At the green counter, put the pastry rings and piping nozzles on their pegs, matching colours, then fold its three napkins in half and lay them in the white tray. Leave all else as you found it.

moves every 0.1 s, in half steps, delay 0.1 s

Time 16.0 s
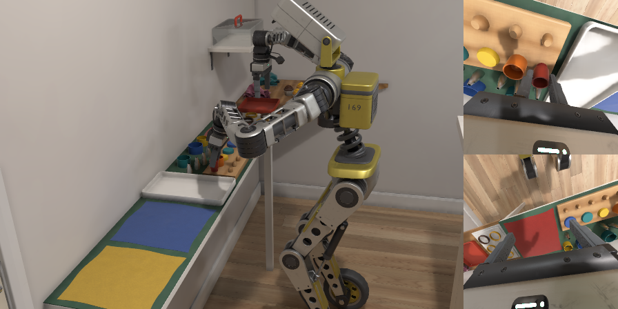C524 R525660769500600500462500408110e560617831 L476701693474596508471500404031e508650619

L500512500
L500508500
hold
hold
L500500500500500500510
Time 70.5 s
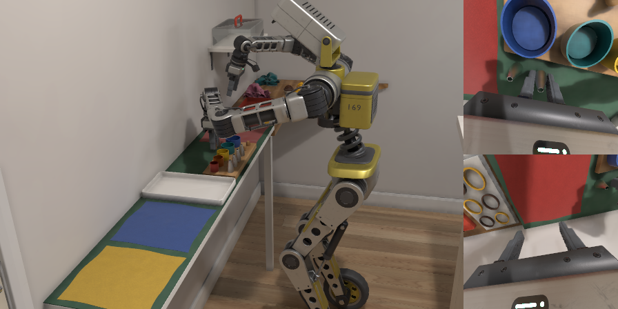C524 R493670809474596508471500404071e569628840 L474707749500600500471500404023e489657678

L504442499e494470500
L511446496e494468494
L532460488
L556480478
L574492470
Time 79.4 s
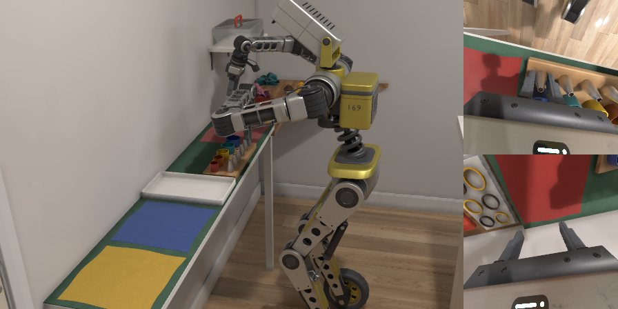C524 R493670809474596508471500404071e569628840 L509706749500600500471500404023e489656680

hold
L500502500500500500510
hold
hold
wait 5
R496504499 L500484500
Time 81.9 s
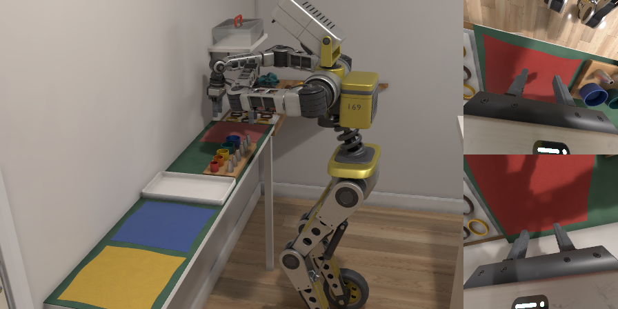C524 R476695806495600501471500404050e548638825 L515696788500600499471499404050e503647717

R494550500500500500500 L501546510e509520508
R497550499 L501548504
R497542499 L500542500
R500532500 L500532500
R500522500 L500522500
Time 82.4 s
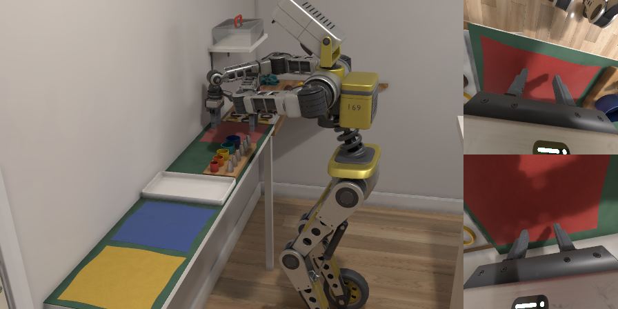C524 R474707805496600501471500404050e546644822 L516707791500600500471500404050e506652720

R501516502 L500516500
R500514500 L500514500
R500512500 L500512500
L500508500
hold
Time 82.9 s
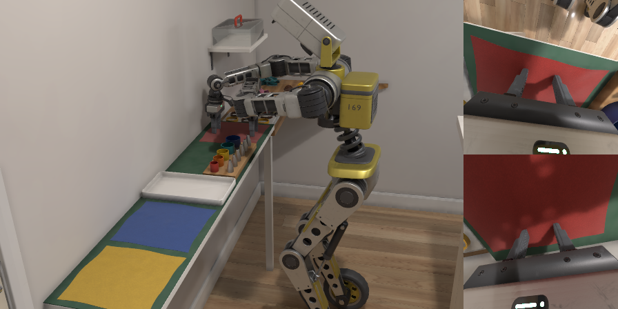C524 R474712805496600501471500404050e546647822 L516712791500600500471500404050e507655720

hold
hold
R500502500 L500502500
R500504500
L500504500
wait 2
R500504500500500500496 L500504500500500500496
hold
R500504500500500500496 L500504500500500500496
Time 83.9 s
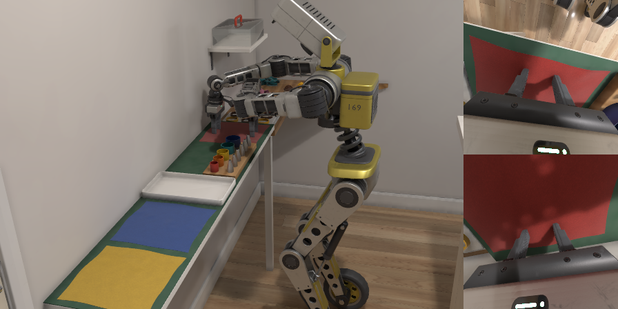C524 R474712805496600501471500404049e546647822 L516713791500600500471500404049e507655720

hold
hold
hold
R500504500500500500496 L500504500500500500496
hold
R500504500500500500497 L500504500500500500497
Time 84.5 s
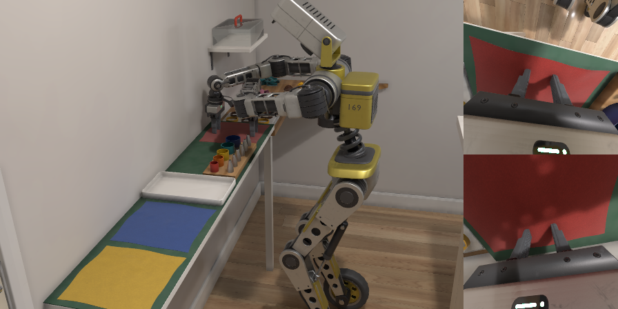C524 R474712805496600501471500404041e546647822 L516713791500600500471500404042e507655720

hold
hold
hold
R500504500500500500496 L500504500500500500496
hold
hold
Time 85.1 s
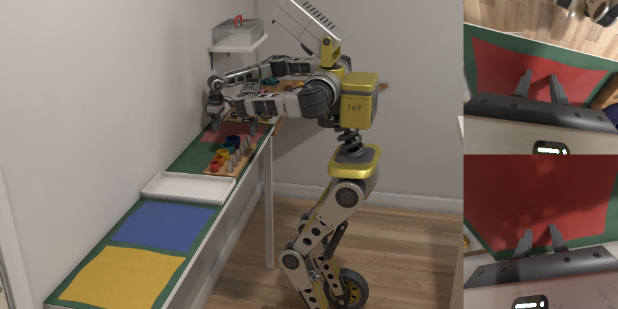C524 R474712805496600501471500404035e546647822 L516713791500600500471500404035e507655720

hold
R500504500499500498496 L500504500500500500496
hold
R500504500500500500497 L500504500499500498497
hold
L500504500500500500500
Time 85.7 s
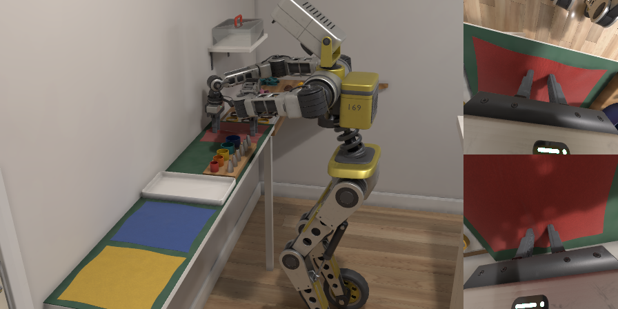C524 R474712805496600501471500404028e546647821 L516713791500600500471500404029e507655720

hold
R501504502500500500496 L500504500500500500496
hold
L500504500500500500497
hold
R500504500500500500496 L500504500500500500496
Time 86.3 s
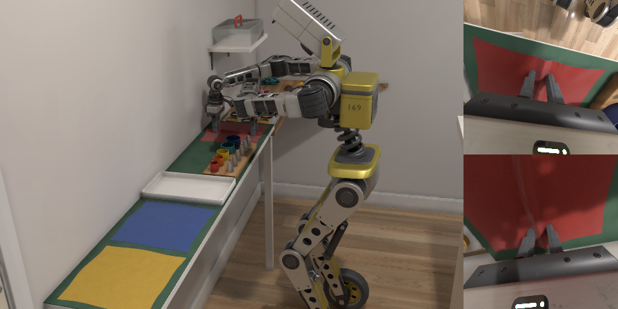C524 R474712805496600501471500404025e546647821 L516713791500600500471500404023e507655720

hold
R500504500500500500497
hold
R501504502500500500496 L500504500500500500496
hold
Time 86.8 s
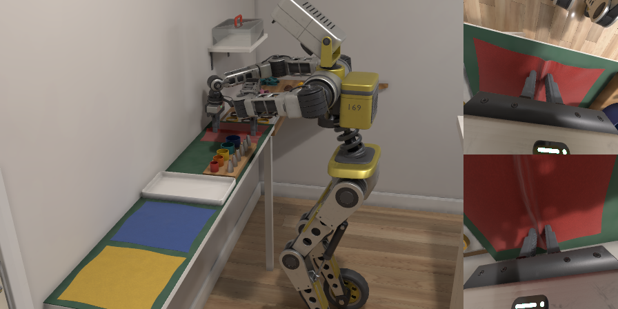C524 R474712805496600501471500404018e546647821 L516713791500600500471500404020e507655720

L499504503500500500497
R500504500
R500504500499500498496 L500504500500500500497
hold
R500504500500500500497 L500504500500498500497
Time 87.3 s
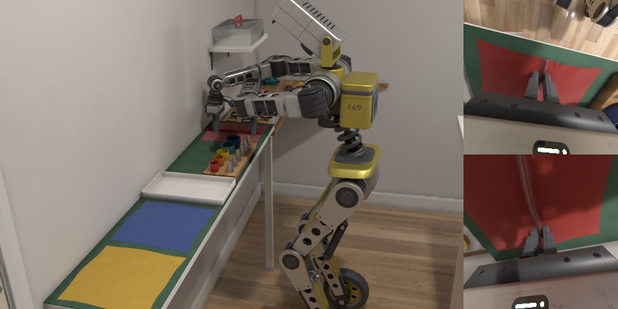C524 R474712805496600501471500404011e546647821 L516713791500600500471500404011e507655720

hold
R500504500500500500503 L500504500500500500503
hold
R500504500500500500497 L500504500500500500497
hold
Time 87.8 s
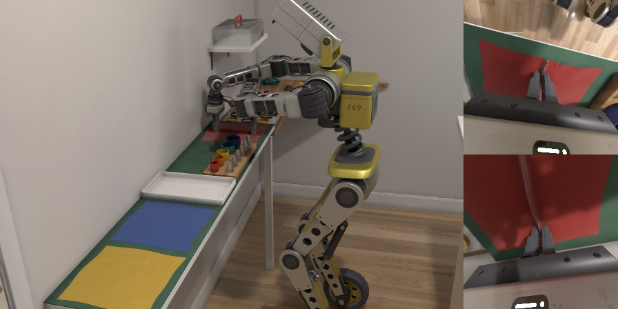C524 R474712805496600501471500404008e546647821 L516713791500600500471500404007e507655720

hold
hold
R500504500500500500497
hold
hold
R500504500500500500506
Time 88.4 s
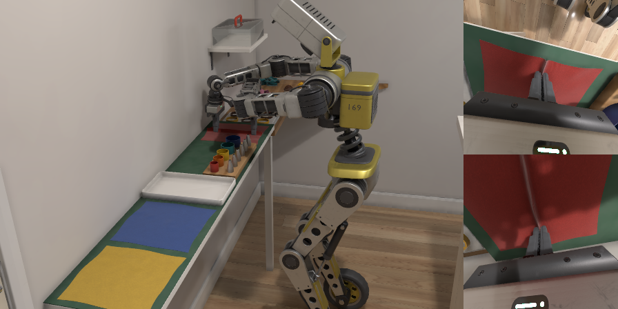C524 R474712805496600501471500404002e546647821 L516713791500600500472500404002e507655720

hold
hold
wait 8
R500492500 L500492500
R501480502 L500478500
R500466500 L500466500
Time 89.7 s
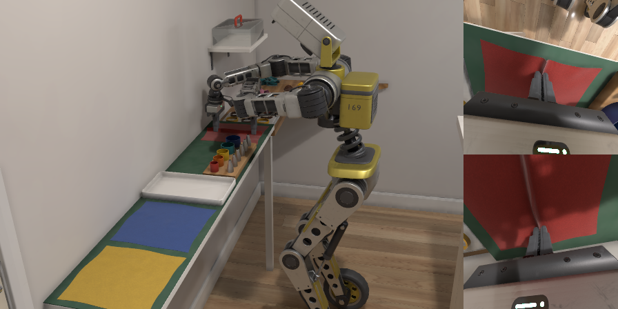C524 R474711805496600501471500404002e546647822 L516711791500600500472500404002e507655720

R500462500 L500462500
R500462500 L500462500
R500460500 L500462500
R500460500 L500460500
R500462500 L500462500
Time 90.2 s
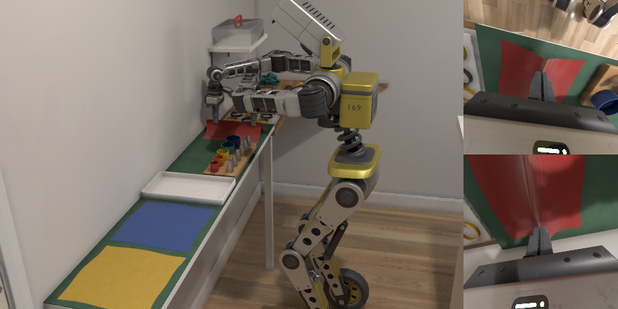C524 R474701805496600501471500404002e546642823 L516701791500600500472500404002e506651720

R500462500 L500462500e497472503
R500462500 L500462500
R500460500 L500462500
R500462500 L500462500
R500462500 L500460500
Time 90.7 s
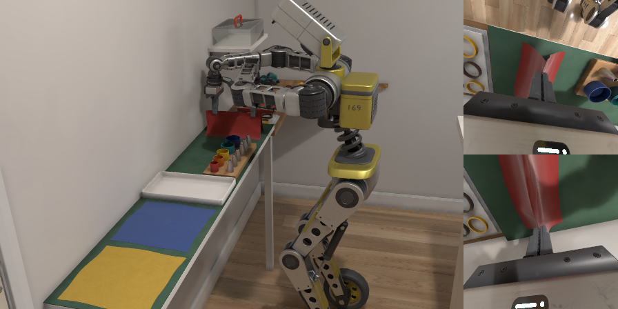C524 R474690805496600501471500404002e547637823 L516691791500600500472500404002e505644720

R501462497 L502462499
R503462497 L505462496
R506462494e500488500 L508464493e497470497
R512464490e506478505 L512464490e496460493
R517466486 L515464487e495468491
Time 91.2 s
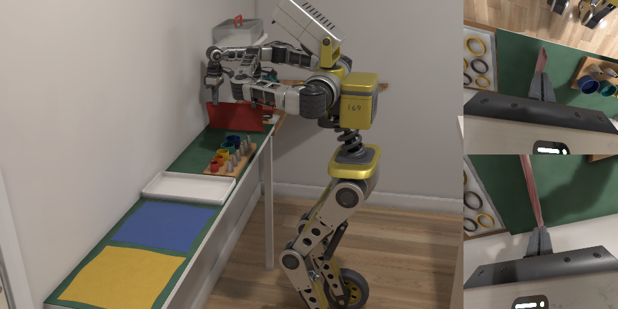C524 R476680804496600501471500404002e547633823 L517680790500600500472500404002e505638720

R522468483e511482509 L520468483e493472490
R524470482e512484511 L523472480e492470488
R525470479e511480509 L524472478e491470486
R526476477 L526474477e493474485
R527474479 L525472479e495468485
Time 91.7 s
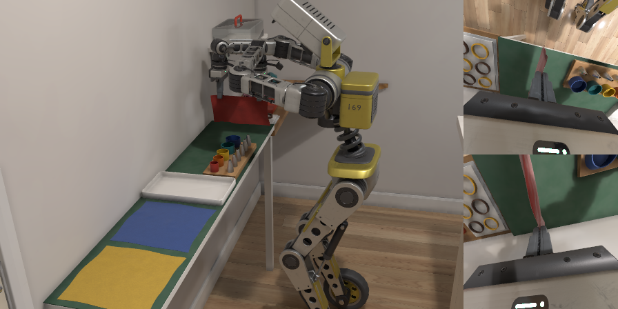C524 R482672799496600501471500404002e550627825 L523672785500600500472500404002e503630717

R527474479 L527474479e499466490
R526474477 L526474477e496480489
R524474478 L524474478e498486492
R525472479 L525474479e500482494
R524474482 L524476482e501474491
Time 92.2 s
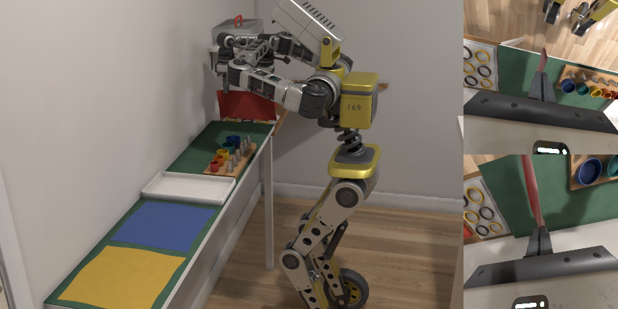C524 R489664793496600501471500404002e553624827 L530665779500600500472500404002e502623714

R518480484 L520480483e501474491
R513486488 L513486488e502478493
R508494493 L506492494e503484497
hold
hold
